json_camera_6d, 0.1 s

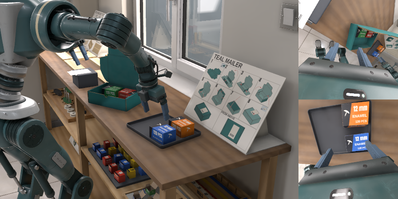R 26 50 1442, 21 84 50, 67 25 -70, 101. L -337 -196 1893, 44 90 5, 72 -32 -61, 58. Base. Camera 669, -1 -93 -36
{"right": {"position": [0.026, 0.050, 1.442], "rotation": [0.716, -0.479, 0.508, 0.667, 0.251, -0.702], "gripper": 0.101}, "left": {"position": [-0.337, -0.196, 1.893], "rotation": [0.534, -0.301, 0.790, 0.725, -0.318, -0.611], "gripper": 0.058}, "base": [0.000, 0.000, 0.000]}

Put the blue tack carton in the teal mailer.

{"right": {"position": [0.038, 0.058, 1.421], "rotation": [0.768, -0.455, 0.451, 0.602, 0.268, -0.753], "gripper": 0.102}, "left": {"position": [-0.337, -0.196, 1.893], "rotation": [0.534, -0.301, 0.790, 0.725, -0.318, -0.611], "gripper": 0.058}, "base": [0.000, 0.000, 0.000]}
